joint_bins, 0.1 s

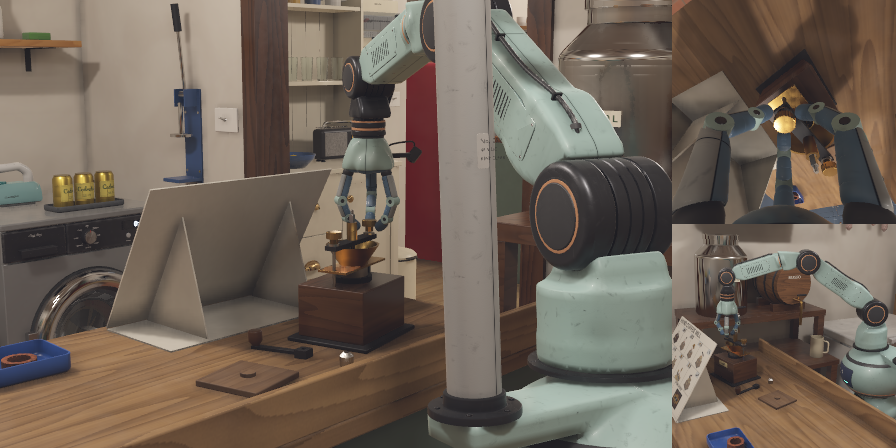R joints 6 45 58 0 72 -151, 637 -70 190, 0 0 -100, -81 58 0, 31, tips 0 -23 146, 21 11 146, -20 12 146. Torso joints 312. Base. Camera -766 710 457, 88 -45 -17, -46 -89 -1

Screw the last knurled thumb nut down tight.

128 128 128 128 128 128 41 128 128 128 128 128 128 128 128 128 128 128 128 128
